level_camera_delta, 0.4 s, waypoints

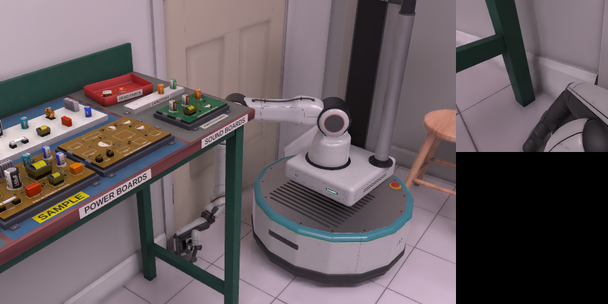R -148 1357 1545, 1 73 -69, -100 5 4, 1, tips 22 50 176, 23 80 179, 9 63 92, -14 60 82, -31 59 74. Camera 1377, 1 48 88, 100 -1 0

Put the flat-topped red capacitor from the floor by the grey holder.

R500495500500500500499t501504499i500496499m500500500r500500500l501499501
